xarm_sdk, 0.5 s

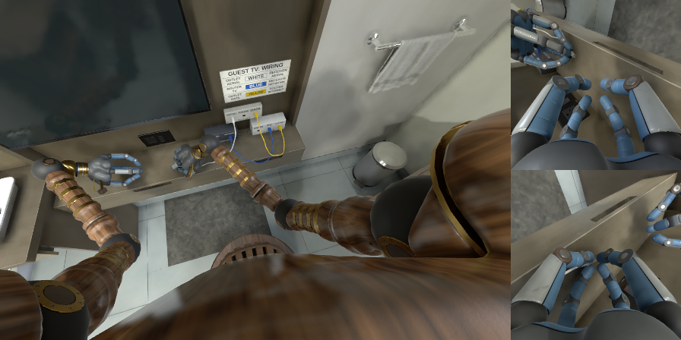R 629 237 25, 21 66 -72, 83 27 49, 15, tips 0 -18 178, 15 0 177, 0 16 177, -18 1 178. L 633 421 67, 18 -69 -70, -81 31 -50, 31, tips 0 26 179, 25 0 179, 0 -25 179, -26 0 179. Base. Camera 97 -13 870, 44 -12 -89, -26 -97 0
right.set_servo_cartesian([629.2, 236.9, 25.2, 145.7, -29.4, 126.8])
right.set_gripper_position(65)
right.move_thumb(0.0, -18.3, 178.1)
right.move_index(15.5, -0.1, 177.2)
right.move_middle(0.1, 16.3, 177.0)
right.move_ring(-18.4, 1.4, 177.9)
left.set_servo_cartesian([632.7, 421.4, 67.1, -144.6, -30.2, -130.4])
left.set_gripper_position(137)
left.move_thumb(0.0, 25.6, 178.9)
left.move_index(25.2, 0.0, 178.6)
left.move_middle(-0.2, -25.5, 179.1)
left.move_ring(-25.5, -0.2, 178.6)
base.move(0.0, 0.0, 0.0)

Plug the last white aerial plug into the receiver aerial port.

right.set_servo_cartesian([592.2, 234.6, 25.6, 145.4, -29.2, 134.3])
right.set_gripper_position(42)
right.move_thumb(0.0, -15.3, 176.8)
right.move_index(13.5, -0.1, 176.2)
right.move_middle(0.1, 13.9, 176.4)
right.move_ring(-14.4, 0.2, 176.1)
left.set_gripper_position(138)
left.move_thumb(0.0, 25.8, 179.0)
left.move_index(25.5, 0.0, 179.0)
left.move_middle(-0.2, -25.8, 179.2)
left.move_ring(-25.9, -0.2, 179.0)
